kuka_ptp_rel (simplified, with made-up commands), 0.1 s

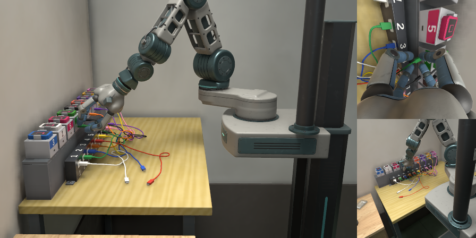R joints 31 -72 19 131 27 -7 79, 626 85 132, 71 2 -71, 52 -70 50, 27, tips 0 -23 158, 22 0 158, 0 23 157, -23 0 157. Torso joints 593. Base. Camera 267 1257 479, 5 -96 -27, -100 -5 0

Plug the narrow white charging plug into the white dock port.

PTP_REL {A1 0.00, A2 -0.16, A3 -0.35, A4 0.21, A5 0.08, A6 0.19, A7 0.05}
GRIP(26.7)
